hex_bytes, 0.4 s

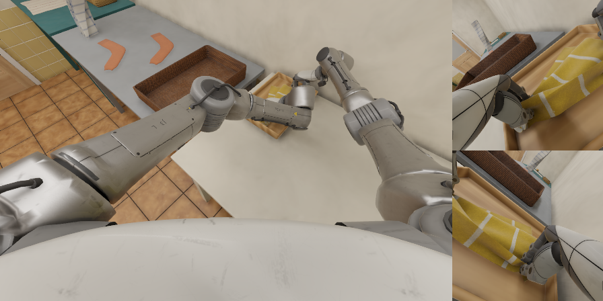R 367 598 686, 2 100 2, -71 0 70, 0, tips 16 37 133, 24 50 134, 6 51 135, -11 52 131. L 201 595 518, 3 100 2, 67 0 -74, 0, tips 18 -49 132, 26 -65 135, 6 -65 135, -11 -60 132. Base. Head 0 60. Camera 619, 0 87 49, 100 0 0

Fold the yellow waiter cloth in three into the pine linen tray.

8078267F98008008007C27C2629849822A1D82D8079D181C7FF98A7FB7FC7C880480080080040B79AACF83C80D5FA81D80165381580064A7FC800800800800800
